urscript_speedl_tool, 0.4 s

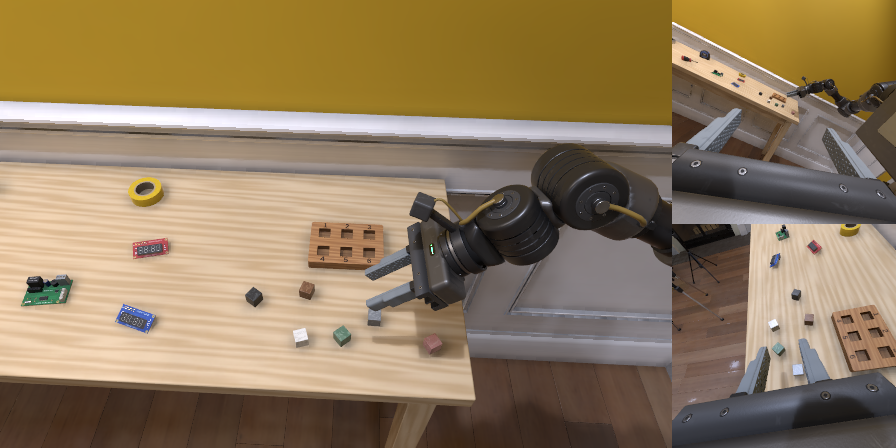R 61 560 356, -75 66 0, 0 0 100, 40. L -24 404 -343, 0 7 100, 98 -22 2, 110. Camera 672, 1 76 64, 100 -1 0

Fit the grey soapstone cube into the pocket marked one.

speedl(in_tool([-0.073, 0.012, 0.057, -0.10, -0.09, 0.08]), a=5) # right
rq_move(163) # right
speedl(in_tool([0.000, 0.000, 0.000, 0.00, 0.00, 0.00]), a=5) # left
rq_move(0) # left
